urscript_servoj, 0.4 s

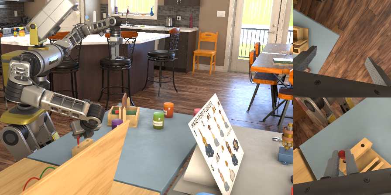R joints 81 69 -99 77 -49 102 -126, 343 -356 93, -51 56 -65, 74 67 1, 15. L joints -18 108 41 106 113 -105 28, 350 390 304, 0 0 -100, 0 100 0, 110. Torso joints 403. Base. Camera 744 -1573 629, -9 95 -28, 99 11 2
servoj([1.4173, 1.2045, -1.7246, 1.3466, -0.8604, 1.7791, -2.2061]) # right
rq_move(221) # right
servoj([-0.3174, 1.8800, 0.7095, 1.8431, 1.9677, -1.8352, 0.4833]) # left
rq_move(0) # left
set_torso([0.403])
set_base([0.000, 0.000, 0.0000])

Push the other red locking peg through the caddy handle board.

servoj([1.4749, 1.2539, -1.6480, 1.6993, -0.9328, 1.5862, -2.0106]) # right
rq_move(255) # right
set_base([0.000, 0.000, -0.0004])
